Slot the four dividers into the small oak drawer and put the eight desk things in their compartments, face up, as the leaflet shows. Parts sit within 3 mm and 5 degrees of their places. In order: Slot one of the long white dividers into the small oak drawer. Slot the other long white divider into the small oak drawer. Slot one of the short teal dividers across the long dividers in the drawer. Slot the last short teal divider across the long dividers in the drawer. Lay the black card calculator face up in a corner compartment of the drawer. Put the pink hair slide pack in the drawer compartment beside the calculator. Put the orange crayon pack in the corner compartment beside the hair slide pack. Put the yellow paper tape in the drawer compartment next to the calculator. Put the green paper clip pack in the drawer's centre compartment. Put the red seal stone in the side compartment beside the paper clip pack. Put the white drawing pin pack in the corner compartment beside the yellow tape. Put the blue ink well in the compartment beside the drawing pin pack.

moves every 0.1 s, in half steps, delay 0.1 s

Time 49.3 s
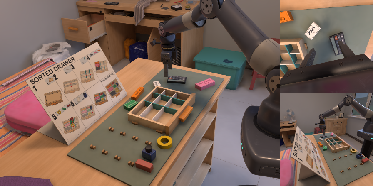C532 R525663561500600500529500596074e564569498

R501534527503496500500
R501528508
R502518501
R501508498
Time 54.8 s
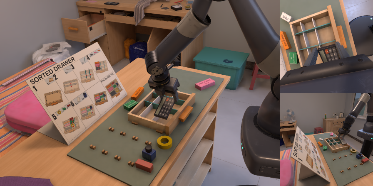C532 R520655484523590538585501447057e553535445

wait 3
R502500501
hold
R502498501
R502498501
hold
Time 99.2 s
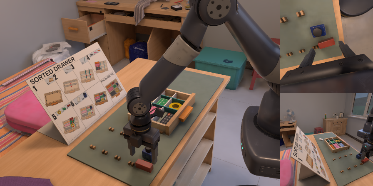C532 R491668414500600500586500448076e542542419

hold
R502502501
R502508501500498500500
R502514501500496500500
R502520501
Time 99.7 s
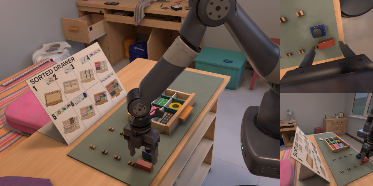C532 R491669414500600500586500449076e541543419

R502522501500498500500
R502522501
R502516501
R503508500
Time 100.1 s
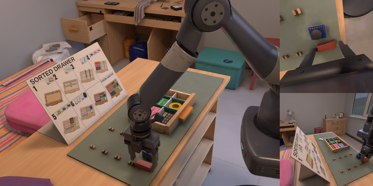C532 R491674414500600500587500450076e539546419

R503502500
hold
R503500503499500502480
hold
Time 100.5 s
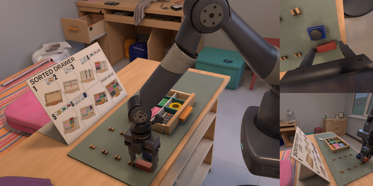C532 R492675414500600500587500450070e538547419

R502498501500500500500
hold
hold
hold
R502488501500500500495
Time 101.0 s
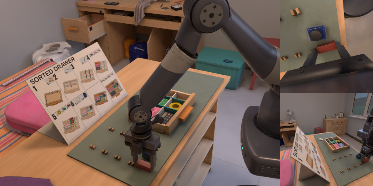C532 R492675414500600500587500450060e538547419

R502476501
R502458501
R502444501
R500436503
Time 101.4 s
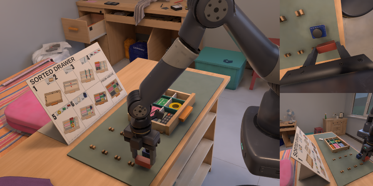C532 R491668414500600500587500450059e541544419

R502440510500496500500
R504456532500486500500
R508474559500474500500
R512488593500460500500
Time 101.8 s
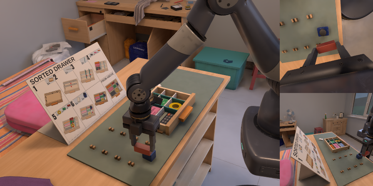C532 R492657419500600500590500457059e548537422

R514494618500448500500
R516498635500440500500
R516498641500438500500
R516498643500436500500
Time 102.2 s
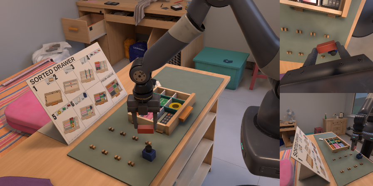C532 R495657445500600500600500496059e550535434

R518500642500436500500
R516500643502436501500
R517500646502436501500
R516500643503436500500
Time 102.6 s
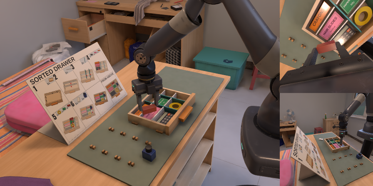C532 R498657477500600499590500543059e551538450

R516500638503438500500
R514502624502444501500
R513508604500452500500
R509518570503468500500
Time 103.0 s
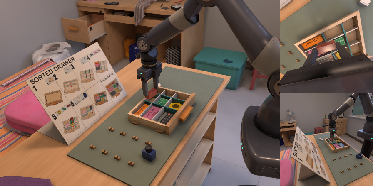C532 R501658508500600500560500580059e553546468

R505528538503482500500
R501524514
R502518504
hold
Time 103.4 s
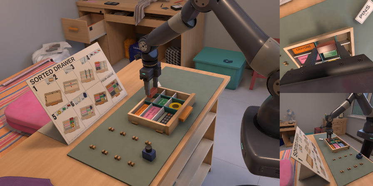C532 R502663513501600501553499585059e551550472

hold
R501498498
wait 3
R501498498
hold
hold
R501500498
R501504498
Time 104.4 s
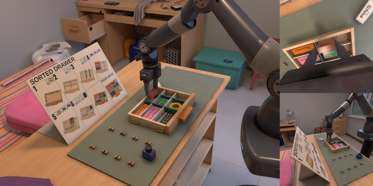C532 R502663513500600501553499585059e551550472

R501514498
R501520498
R501522498497500500500
R500520500
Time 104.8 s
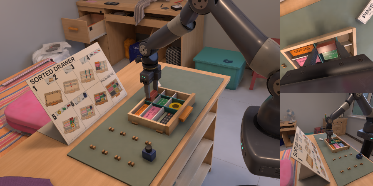C532 R502666513500600501553499585059e550552473

R500514500
R500508500
hold
hold
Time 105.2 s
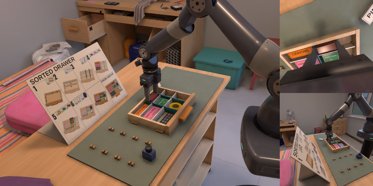C532 R502670513500600499553500585059e549555474

hold
R503498500500500500510
R503500500500500500508
hold
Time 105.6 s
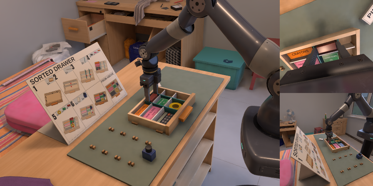C532 R502670513500600500553500585067e549555474

R501498498
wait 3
R501490498
R501480498
R503468503
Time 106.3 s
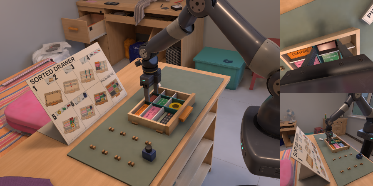C532 R502669513500600500553500585067e549554474

R505462509500506500500
R510468532500522500500
R515482557500540500480
R525492583500560500500
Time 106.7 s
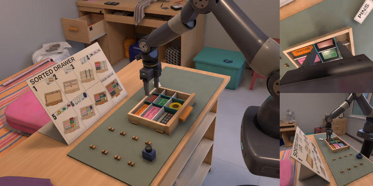C532 R503662518500600500563500578067e552552476

R529498600501572498500
R529504600503570500500
R527512587502562501500
R518522557502542501500
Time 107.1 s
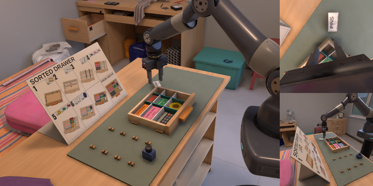C532 R509663539500600500593500537047e555561486

R511530530501524498500
R504526511
R502516501502502501500
R501506498
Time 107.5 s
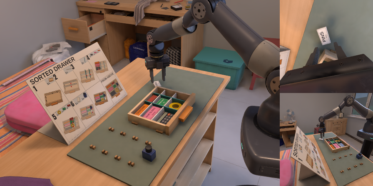C532 R510669545501600500598499521047e555566490

hold
hold
hold
R501502498
R501506498
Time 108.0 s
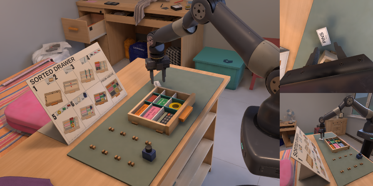C532 R511669545500600501598500521047e555566490

R501514498
R500520500
R501522498
R501520498
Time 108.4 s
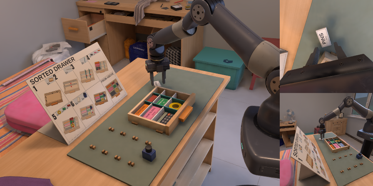C532 R510672545500600501598500521047e555568490

R501514498
R501510498
hold
hold
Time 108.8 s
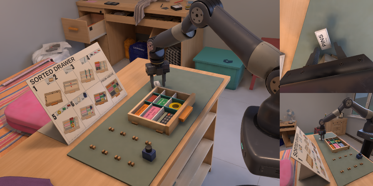C532 R510676545500600500598500522047e554570491

R501498498500500500480
hold
hold
hold
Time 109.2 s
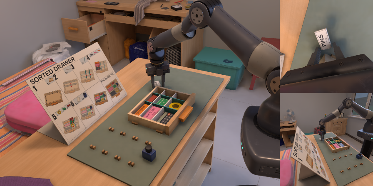C532 R510676545500600500598500522036e554570491

hold
hold
R501490498500500500495
R501480498
R500462500
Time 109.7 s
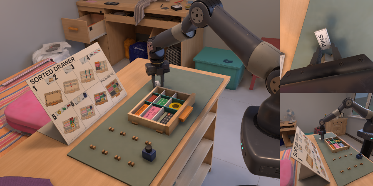C532 R510674545500600500598500522031e554569491

R501448498
R501438498
R504440495498498499500
R510448488494490498500
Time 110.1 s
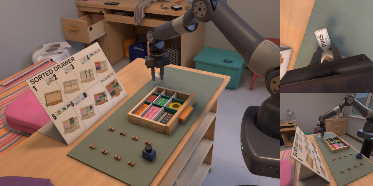C532 R510664545500600500598500522031e556564489

R519462474488484498500
R534480453481474495500
R545490436473462488500
R555494424469454484500
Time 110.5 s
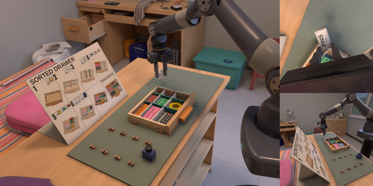C532 R517657535507599487591499541031e559557486

R561496420468452482500
R563496417469450477500
R564496420471452476500
R557494431476456475500
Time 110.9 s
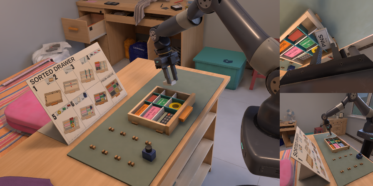C532 R529657520526593473573499568031e558555484

R550494443482462478500
R535496461487474484500
R521498478492486491500
R510498490497494495500
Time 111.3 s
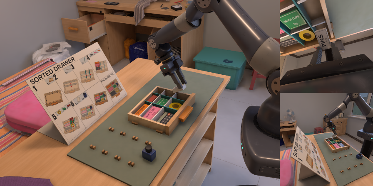C532 R538656510545584471555500584031e556553480

hold
hold
R501504498
R501508498
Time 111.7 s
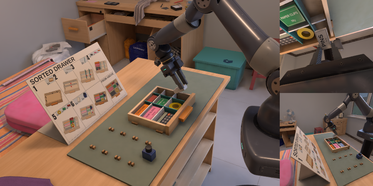C532 R539656509547583471553499585031e555554480

R501516498
R501524498
R501530498502498501500
R501532498
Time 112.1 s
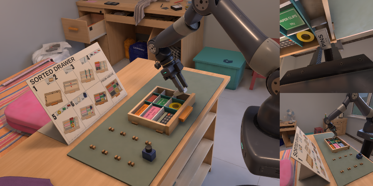C532 R539661509547583471553499585031e554556481

R501532498
R503528500
R503518500
R501510498
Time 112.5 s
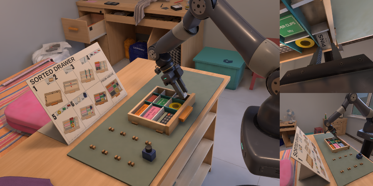C532 R539668509547584472553499585031e552560483

hold
R500500500
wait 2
R501500498500500500510
R501500498500500500509
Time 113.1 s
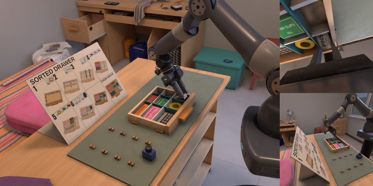C532 R539668509547584472553499585031e552560483

hold
hold
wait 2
R502490501
R501480498
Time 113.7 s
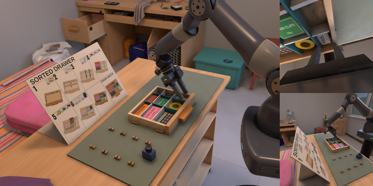C532 R539668509547583472553499585040e552560483

R499470494
R495464488502500501500
R484468469503502505500
R473478444505502509500
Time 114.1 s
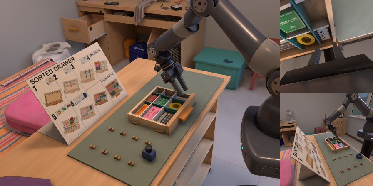C532 R538661507546584472553499585040e553554479

R460490420508502515500
R449496398512502517500
R444500386513504519500
R442500385512504520500
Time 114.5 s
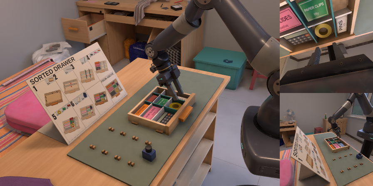C532 R528660488536591478554498584040e552544465

R441500383512504520500
R442500385512504520500
R441500383512502520500
R439500382513502521500
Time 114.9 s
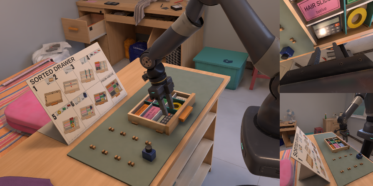C532 R516660466524596486556499583040e551539452

R439500382513504521500
R441500386512504520500
R449500401510502519500
R455500416508502515500
